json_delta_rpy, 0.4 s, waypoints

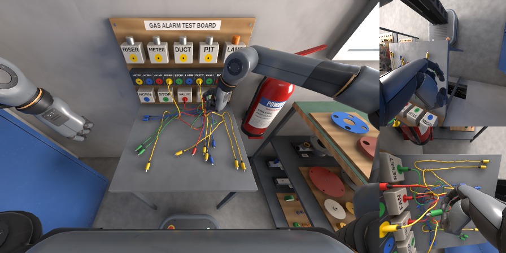R 569 -70 930, 53 65 -54, -38 -39 -84, 0, tips 15 38 106, 24 51 108, 6 45 63, -14 43 57. L 407 371 955, 62 30 -72, 44 63 64, 7, tips 17 -30 107, 25 -63 108, 6 -44 75, -13 -40 67. Base. Head 0 50. Camera 127 -1 1282, 65 0 -76, 0 -100 0

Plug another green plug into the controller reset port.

{"right": {"position": {"x": 69.2, "y": -11.6, "z": 2.7}, "rotation": {"roll": 1.5, "pitch": 1.0, "yaw": -2.5}, "thumb": {"thumb_x": 5.0, "thumb_y": 14.0, "thumb_z": -6.9}, "index": {"index_x": -1.0, "index_y": -14.0, "index_z": -8.9}, "middle": {"middle_x": 0.0, "middle_y": 0.0, "middle_z": -0.1}, "ring": {"ring_x": 0.1, "ring_y": 0.1, "ring_z": 0.0}}, "left": {"position": {"x": 0.5, "y": 0.5, "z": -0.5}, "thumb": {"thumb_x": 0.0, "thumb_y": 0.6, "thumb_z": 0.2}, "index": {"index_x": -0.3, "index_y": 0.0, "index_z": 0.0}, "middle": {"middle_x": 0.0, "middle_y": -0.1, "middle_z": 0.0}, "ring": {"ring_x": -0.2, "ring_y": 0.0, "ring_z": 0.1}}, "base": {"forward": -0.1, "left": 0.0, "turn_left": 0.0}}
